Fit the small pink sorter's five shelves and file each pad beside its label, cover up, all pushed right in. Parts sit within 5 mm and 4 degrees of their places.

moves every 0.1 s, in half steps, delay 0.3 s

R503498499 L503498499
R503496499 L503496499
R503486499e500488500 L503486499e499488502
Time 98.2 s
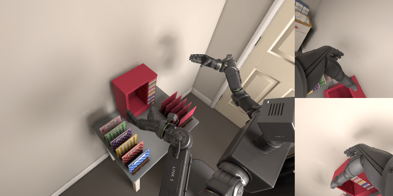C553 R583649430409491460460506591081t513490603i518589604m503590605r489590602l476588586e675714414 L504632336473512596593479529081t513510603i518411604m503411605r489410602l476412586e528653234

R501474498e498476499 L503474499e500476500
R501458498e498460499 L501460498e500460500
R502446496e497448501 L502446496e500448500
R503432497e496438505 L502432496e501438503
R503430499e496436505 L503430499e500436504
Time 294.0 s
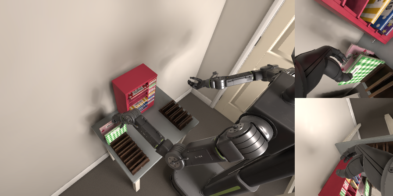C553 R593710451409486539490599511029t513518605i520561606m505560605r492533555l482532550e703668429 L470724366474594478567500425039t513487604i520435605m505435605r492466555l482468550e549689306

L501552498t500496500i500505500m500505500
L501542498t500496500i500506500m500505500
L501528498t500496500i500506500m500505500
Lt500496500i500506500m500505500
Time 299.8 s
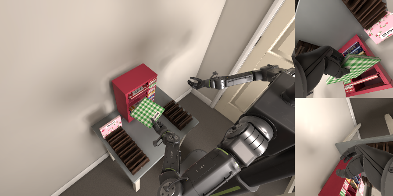C553 R592710451409486539490599511029t513518605i520561606m505560605r492533555l482532550e703669429 L521707366451485586491403478006t512472604i520455605m506453605r492466550l483468545e535653261

hold
L501494503
hold
hold
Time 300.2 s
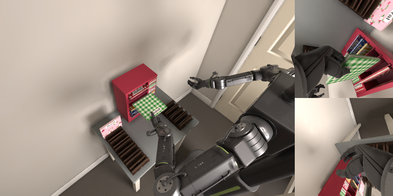C553 R592710451409486539490599511029t513518605i520561606m505560605r492533555l482532550e703669429 L521705373469489594492401486006t512472604i520455605m506453605r492466550l483468545e531650265

L497498503501502503500
L493500506
L488500512500504504500
L484500517
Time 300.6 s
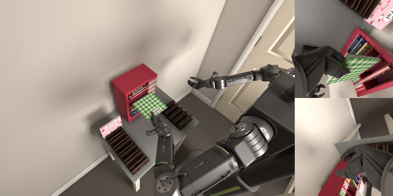C553 R592710451409486539490599511029t513518605i520561606m505560605r492533555l482532550e703668429 L521704373469490595492401486006t512472604i520455605m506453605r492466550l483468545e531650265

L479500524501502503500
L474500531
L470500535502496501500
L467498543502494501500
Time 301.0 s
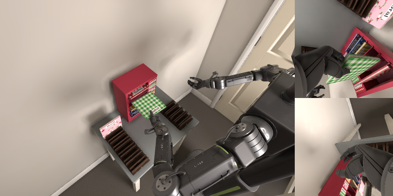C553 R592710451409486539490599511029t513518605i520561606m505560605r492533555l482532550e703669429 L519705375471489595493401487006t512472604i520455605m506453605r492466550l483468545e531650266

L465498548500492500500
L461496558500492500500
L457498562
L451500566502494501500
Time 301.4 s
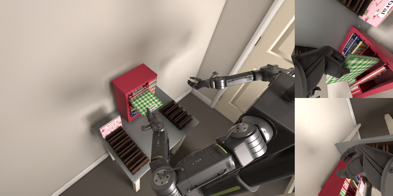C553 R592710451409486539490599511029t513518605i520561606m505560605r492533555l482532550e703669429 L514705381470488595494401486006t512472604i520455605m506453605r492466550l483468545e529652271

L450504564
L452508558
L458508550
L466510540
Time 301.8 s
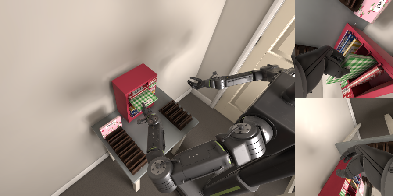C553 R592710451409486539490599511029t513518605i520561606m505560605r492533555l482532550e703669429 L507705391466488593495401486006t512472604i520455605m506453605r492466550l483468545e527654279

L476506527
L484506517
hold
hold
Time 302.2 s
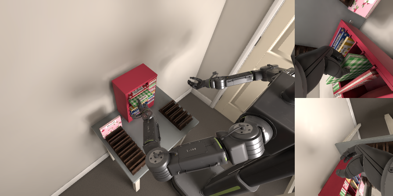C553 R592710451409486539490599511029t513518605i520561606m505560605r492533555l482532550e703668429 L500707399466488593495401486006t512473604i520455605m506453605r492466550l483468545e525656289

hold
hold
L500498500500500500500t503475489i496513494m499511494
Lt501491497i499504498m500504498
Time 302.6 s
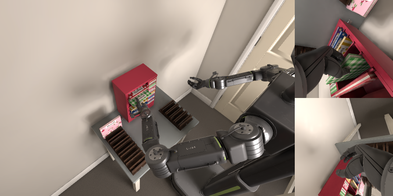C553 R592710451409486539490599511029t513518605i520561606m505560605r492533555l482532550e703668429 L498708400466488593495401486006t512473604i520455605m506453605r492466550l483468545e525656291

L500498500t500501500i501500500m500499500
Li501499500
Lt500501500i500498500m500498500
L503498497499500502500t500502500i500497500m500498500
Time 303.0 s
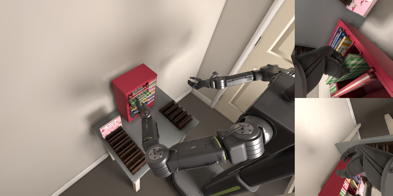C553 R593710451409486539490599511029t513518605i520561606m505560605r492533555l482532550e703668429 L498708401466488593495401486008t511473604i519454605m507453605r492466550l483468545e524656292

L511500494t500505500i500493500m500495500r500500501l500500501
L522500488498498506500t501509500i501487500m500488500r500500503
L540500482498496510500t501506500i500489500m499490500r500500503l499499503
L555498477498496516500t501503500i500494500m499494500r500500503l500500503
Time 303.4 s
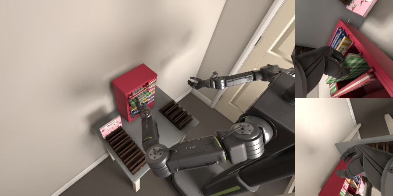C553 R593710451409486539490599511029t513518605i520561606m505560605r492533555l482532550e703668429 L498708400466488593495401486013t512476605i520451606m506450605r492466550l483468545e525656292

L561488478499494519500r499500503
L557480482498494521500
L545470490499496517500l500500501
L529468499499498513500t500499500r500500501
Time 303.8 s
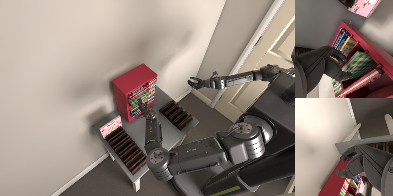C553 R593710451409486539489599511029t513518605i520561606m505560605r492533555l482532550e703668429 L504708398465488593501401487030t512482605i520440606m506440605r492466553l482468548e526658289

L509472510
L492480520
L480488528
L472494532
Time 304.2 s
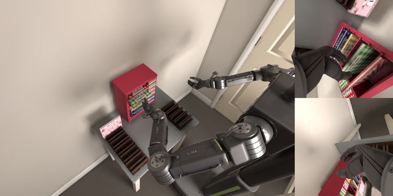C553 R593710451409486539489599511029t513518605i520561606m505560605r492533555l482532550e703669429 L510704397464486592509401489030t513482605i520440606m505440605r491466555l482468550e527659286

L473496530
L479498524
L488498514i499500499
L492498508
